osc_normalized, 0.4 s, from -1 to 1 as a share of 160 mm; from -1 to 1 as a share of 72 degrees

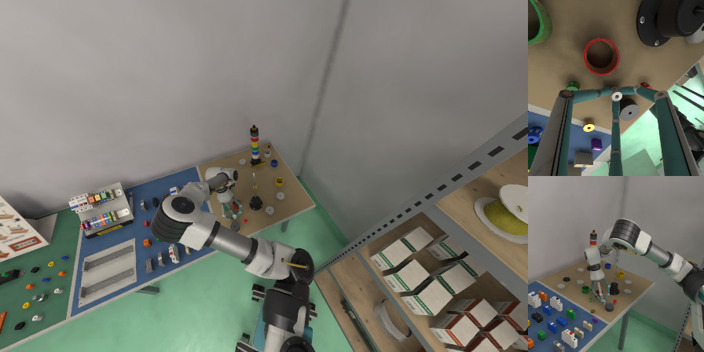R 405 -429 21, -26 20 -95, -75 58 32, 18, tips 0 -16 199, 13 7 199, -14 7 199. Base. Head -74 53. Camera 131 -78 948, 17 -58 -80, -96 -28 0

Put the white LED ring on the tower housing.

[-0.007, -0.002, 0.223, 0.001, 0.001, -0.028, 0.98, 0.000, 0.019, -0.007, -0.023, -0.006, -0.010, 0.027, -0.019, -0.011, 0.000, 0.000, 0.000, 0.000, 0.000]
